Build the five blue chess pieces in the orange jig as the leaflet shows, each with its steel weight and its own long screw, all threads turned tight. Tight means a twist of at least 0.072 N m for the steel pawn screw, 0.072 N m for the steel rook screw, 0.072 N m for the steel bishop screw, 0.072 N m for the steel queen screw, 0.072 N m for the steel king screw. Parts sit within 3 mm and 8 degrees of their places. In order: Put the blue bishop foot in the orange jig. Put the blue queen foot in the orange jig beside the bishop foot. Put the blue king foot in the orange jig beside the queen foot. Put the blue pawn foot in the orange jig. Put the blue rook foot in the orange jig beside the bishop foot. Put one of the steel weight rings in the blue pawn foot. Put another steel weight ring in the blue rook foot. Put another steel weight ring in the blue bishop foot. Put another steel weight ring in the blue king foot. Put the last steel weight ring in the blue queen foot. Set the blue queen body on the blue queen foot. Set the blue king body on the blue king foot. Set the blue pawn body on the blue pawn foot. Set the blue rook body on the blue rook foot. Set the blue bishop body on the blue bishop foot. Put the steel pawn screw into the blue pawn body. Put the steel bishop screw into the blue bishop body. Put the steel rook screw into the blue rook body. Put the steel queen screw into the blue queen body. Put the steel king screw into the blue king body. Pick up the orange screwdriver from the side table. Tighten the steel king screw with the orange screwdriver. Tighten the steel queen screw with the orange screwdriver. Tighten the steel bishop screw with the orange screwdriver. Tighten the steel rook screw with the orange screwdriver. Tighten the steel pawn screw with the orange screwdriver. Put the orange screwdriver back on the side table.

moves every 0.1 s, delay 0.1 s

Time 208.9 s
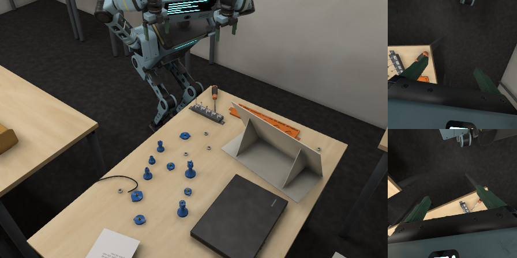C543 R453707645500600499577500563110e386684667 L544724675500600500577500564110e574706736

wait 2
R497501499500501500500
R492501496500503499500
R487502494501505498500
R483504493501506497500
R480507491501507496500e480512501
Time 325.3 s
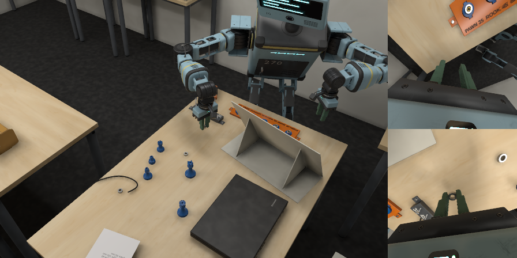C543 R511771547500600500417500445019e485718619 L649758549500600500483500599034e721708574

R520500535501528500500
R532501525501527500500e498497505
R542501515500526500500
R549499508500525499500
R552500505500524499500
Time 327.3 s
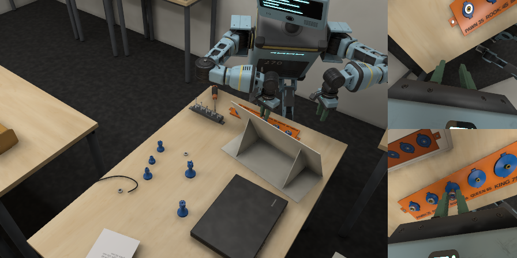C543 R586775567500600500436500577019e514721590 L649758549500600500483500599034e721708574

hold
hold
hold
R500504500
R500509500
R500510500
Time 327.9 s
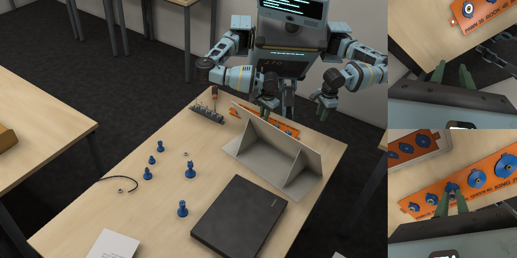C543 R586776567500600500436500577019e513721590 L649758549500600500483500599034e721708574

R500509500
R500508500
R500507500
R500506500
R500505500
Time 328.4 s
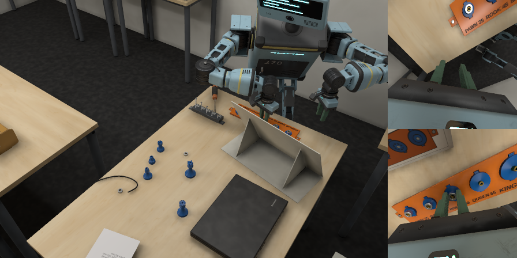C543 R586781567500600500436500577019e513724590 L649758549500600500483500599034e721708574

Re500498500
hold
hold
hold
R500501500500500500515
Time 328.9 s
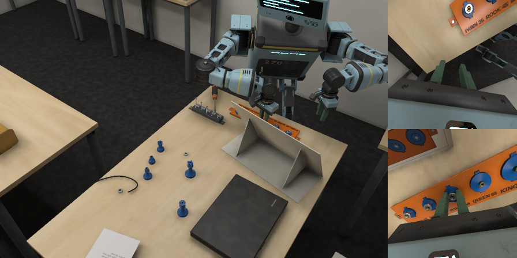C543 R586782567500600500436500577019e513723590 L649758549500600500483500599034e721708574

hold
hold
hold
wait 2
R500493501 L502500506
R500484501 L505500514
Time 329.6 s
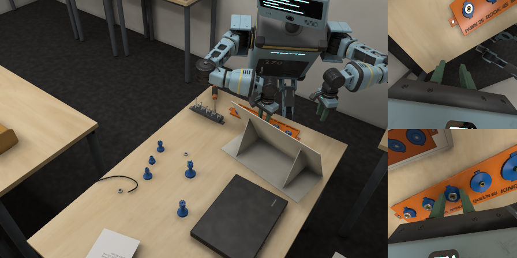C543 R586782567500600500436500577034e514723590 L649758549500600500483500599034e721708574

R500471500 L510500527
R500462499 L513500536
R500460500 L514500537
R499465500 L512500532
R499475500 L508500522
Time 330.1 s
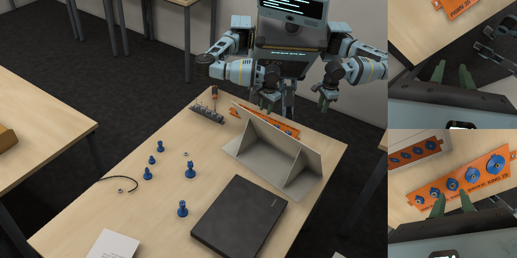C543 R586764567501600500436500577034e513716590 L655758566500600499483501599034e729708578

R500485499e501487500 L505500513
R500493499500500501500e502492499 L502500506
Le501495501
hold
hold
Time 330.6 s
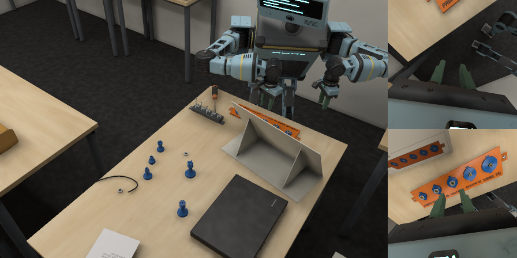C543 R586757567500600500436500577034e514710590 L657758571500600500483500599034e733708581

hold
hold
hold
B498498501
B496495503
B495492505
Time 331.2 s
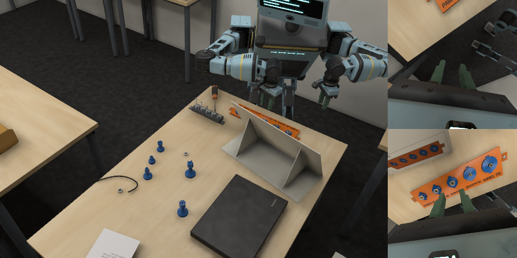C543 R586758567500600500436500577034e514710590 L656758571500600500483500599034e732707581

B493489506
B491486508
R500500501 B489484509
B487482511
B485479512
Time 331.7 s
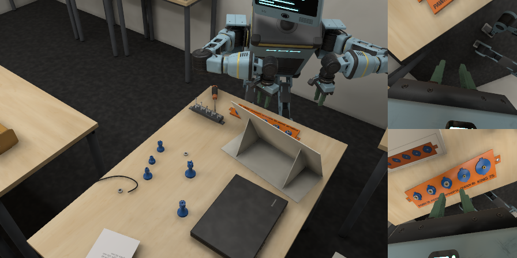C543 R582758572500600500434500575034e510710592 L653758578500600500480500598034e729707589

B484477513
B483475514
B482473516
B480471517
B479469518
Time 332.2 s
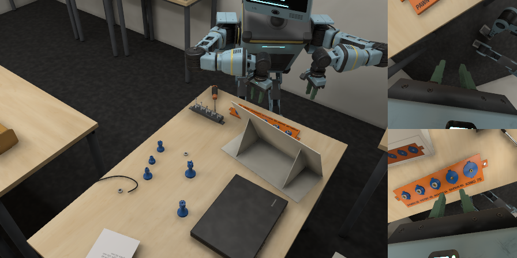C543 R575758581500600500430500571034e502710596 L645758590500600500475500597034e721707605

B478467519
B477466520
B476465521
B475463521
B475462521
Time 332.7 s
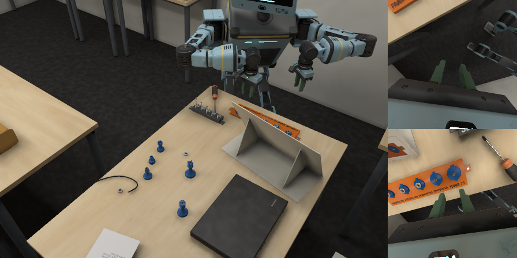C543 R565758592500600500424500565034e491710601 L634758607500600500467500595034e709707626

B474462522
B474461523
B474460523
B473460523
B473461523
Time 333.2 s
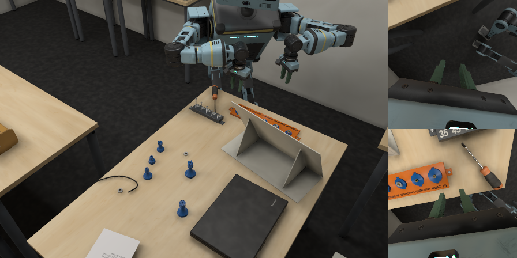C543 R552758603500600500419500559034e478710606 L619758624500600500459500591034e692707650

B474461523
B474461522
B474461522
B474462522
B475463521
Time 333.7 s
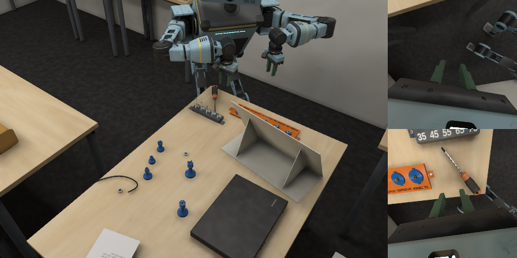C543 R537758613500600500414500551034e464710610 L603758640500600500451500587034e673707673

B476464521
B477466520
L500500500 B478467519
B478469518
B479470517
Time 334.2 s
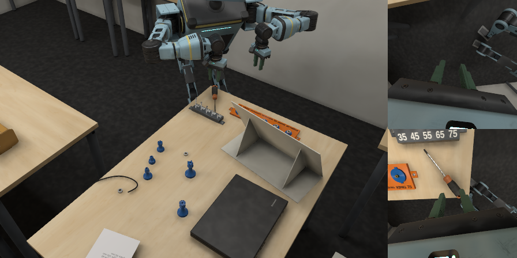C543 R524758622500600500410500544034e451710613 L588758653500600500445500583034e655707691

B481472516
B483474515
B484477514
B486479513
B487481511
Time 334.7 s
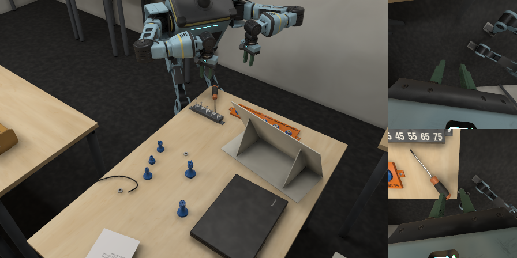C543 R514758627500600500408500539034e441710614 L575758662500600500440500580034e640707705

B488484509
B490486508
B493489507
B494491505
B496494503
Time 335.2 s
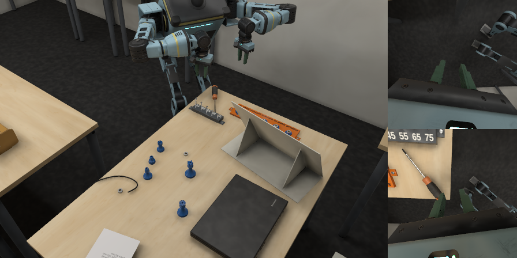C543 R508758630500600500407500536034e435710614 L568758667500600500437500578034e631707712

B498497502
B500499501
B502497500
B506493500
B509489500
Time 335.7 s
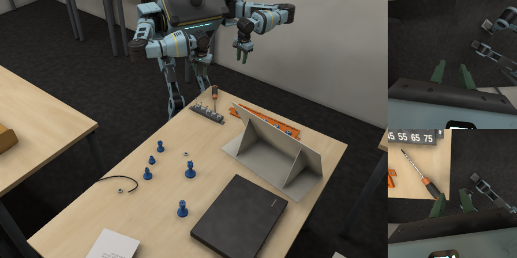C543 R507758629500600500407500536034e434710614 L567758667500600500437500578034e628707713

B512486500
B515482500
B518479500
B520476500
B523473500
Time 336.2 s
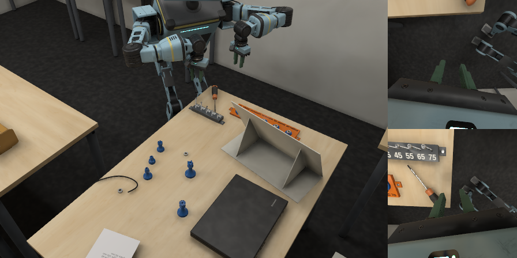C543 R502758618500600500407500536034e429710604 L562758656500600500437500578034e624707703

B525471500
B527469500
B528467500
B530465500
B531464500
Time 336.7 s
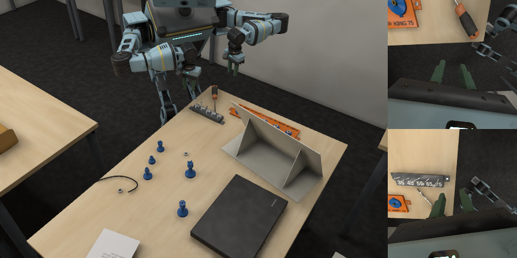C543 R492758598500600500407500536034e419710584 L552758635500600500437500578034e614707684

B532463500
B533462500
B532462500
B532462500
B532463500
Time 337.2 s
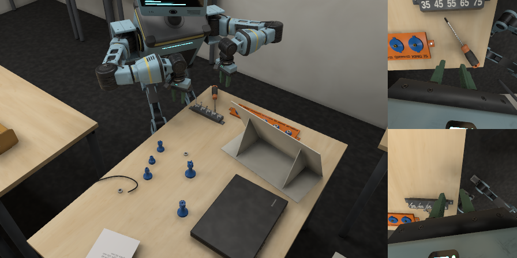C543 R480758573500600500407500536034e407710560 L540758610500600500437500578034e602707659

B531464500
B530465500
B529467500
B527469500
B525471500
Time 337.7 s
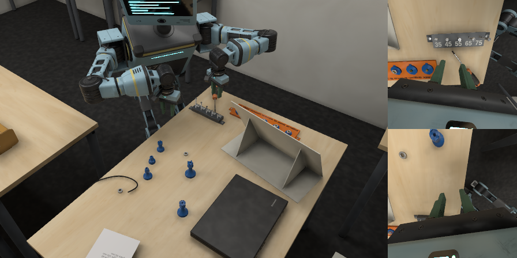C543 R468758550500600500407500536034e396710536 L528758587500600500437500578034e591707635

B523473500
B520476500
B517479500
B515483500
B512486500
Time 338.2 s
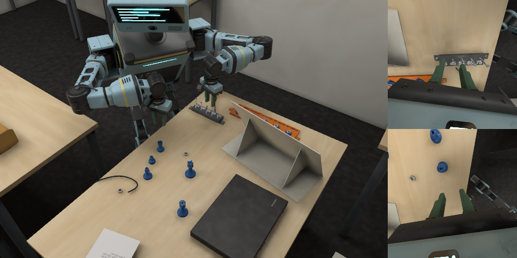C543 R461758534500600500407500536034e387710519 L521758571500600500437500578034e582707618

B509489500
B506493500
hold
hold
hold
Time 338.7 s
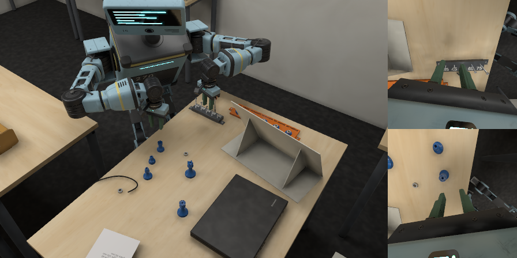C543 R458758529500600500407500536034e385710513 L518758566500600500437500578034e580707612

hold
hold
R494500498 L496502492500500500504
R486500496 L492504483
R474500492 L485507470
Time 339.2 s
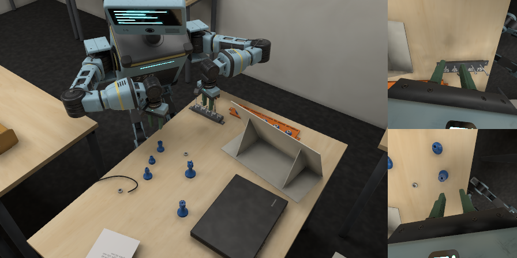C543 R457758529500600500407500536034e384710513 L517758564500600500437500578038e579707611

R465500488 L480510459
R459500486 L477511454
R458500487 L477512452
R463500488 L477512452499499500500e468503464
R470500490 L477511452
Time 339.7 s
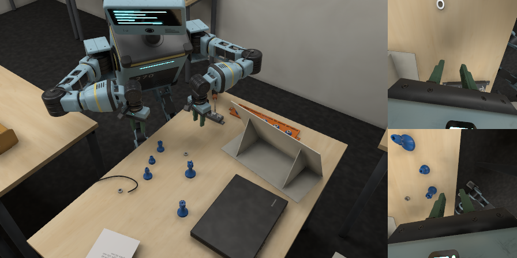C543 R436758522500600500407500536034e363712517 L506764541500600501437499578038e567710592

R479500493 L477511451
R488500496 L477512452
R495500498 L479514458
Re498496501 L483514466
L491514479
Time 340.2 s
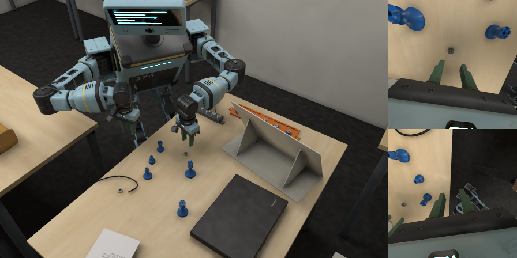C543 R428758520500600500406500535034e353713521 L494771516500600501436500577038e546713575

L497513492
L500508498
R500500500
hold
L500500500
hold
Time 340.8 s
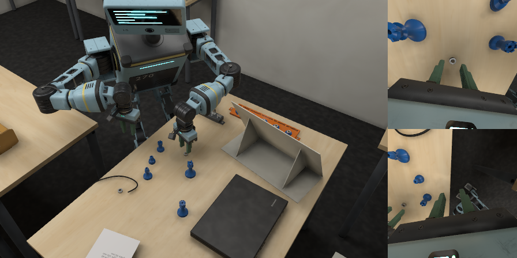C543 R428758520500600500407500536034e353712521 L493775512500600500436500577038e541716572

hold
L500504501
L501509501
L501515502
L501519503
L501519502
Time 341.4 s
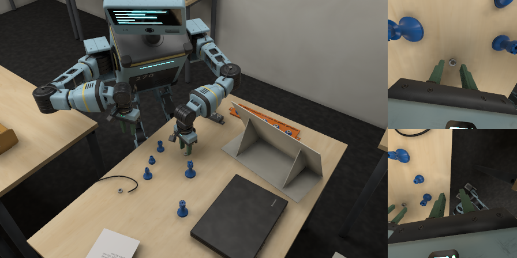C543 R428758520500600500407500536034e353712521 L493780513500600500436500577038e541718572

L500515501
L500510500
L500506500
L500504500
hold
hold
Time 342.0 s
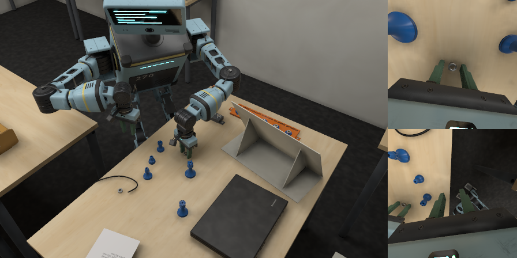C543 R428758520500600500407500536034e353712521 L493786514500600500436500577038e542722572

L500502500500500500462
R500500500 L500501500
hold
hold
hold
R500502491500496500504 L500495500
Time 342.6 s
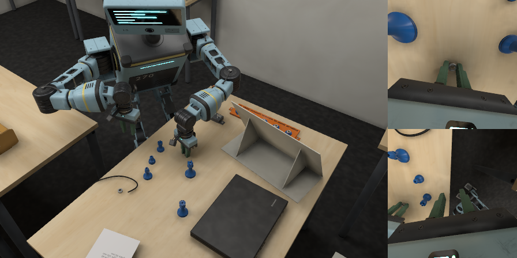C543 R428758520500600500407500536034e353712521 L493786514500600500436500577019e541722572

R499504481500491500500 L500488500
R497507468500483500500 L500476500
R496510456500477500500 L500468500
R496512449500474500500 L500462500
R496512447500473500500 L500462500
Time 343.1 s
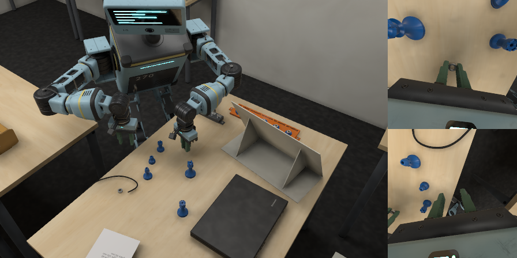C543 R427761503500600501400500507038e353714521 L493775514500600500436500577019e542717573

R496512447499473500500 L500466500
R496512447499473500500e516501493 L500472500
R496513447500472500500 L500480500e498486500
R496512448500473500500 L500488500
R497514454499476500500 L500494499
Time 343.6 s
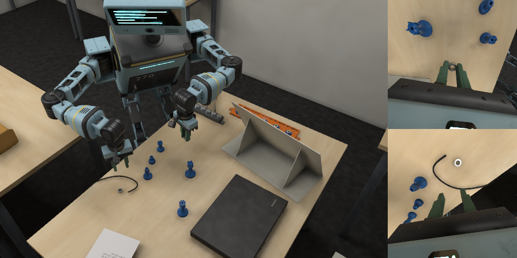C543 R424768474500600501410501457038e361716518 L493759514500600500436500577019e542708573

R497516463499481500500
R498515478499488500500
R500513491
R501508498499499500500
hold
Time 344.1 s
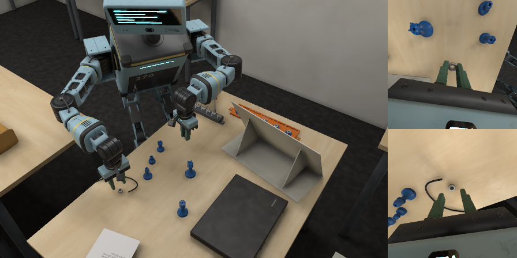C543 R423775460500600500423500436038e370719515 L493758513500600500436500577019e542707573

hold
hold
hold
R500504500
R501509500
R501515500
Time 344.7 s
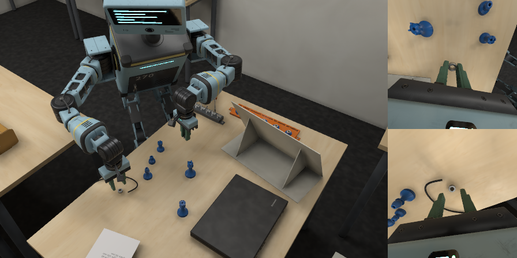C543 R423777461500600500423500436038e370720515 L493758513500600500436500577019e542707573

R501519500
R501518500
R501514500
R500510500
R500507500
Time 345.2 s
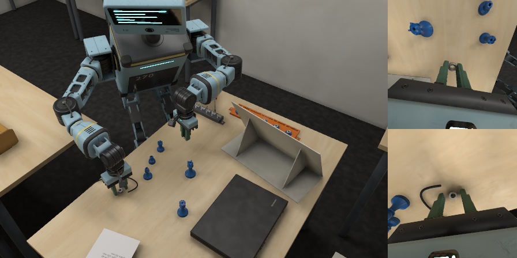C543 R424785460500600500423500436038e371724515 L493758513500600500436500577019e542707573

L500500500
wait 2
R499503500500500500462
R499501500
R500500500
hold
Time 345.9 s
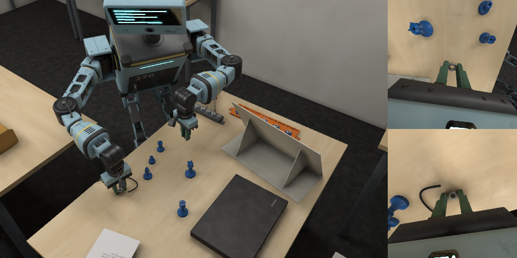C543 R423785460500600500423500436020e371724515 L493758514500600500436500577019e542707573

hold
hold
R500493500 L500500506
R499483499 L501500514
R494471498 L503500525
